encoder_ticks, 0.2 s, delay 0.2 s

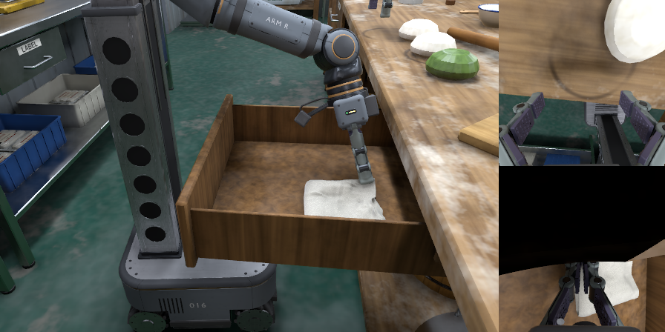R joints -14 3 82 -25 -56 22, 374 -328 682, 24 -40 -89, -21 -91 35, 2. L joints 22 0 78 0 -99 0, 532 217 854, 0 0 -100, 0 -100 0, 106. Torso joints 805. Camera 164 -908 1079, 0 84 -54, 100 -1 -3
1891,2084,2982,1762,1409,2302,2,2294,2047,2931,2046,919,2048,106,805

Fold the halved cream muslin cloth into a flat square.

1987,1987,2802,1431,1340,2441,0,2294,2047,2931,2046,919,2048,106,805
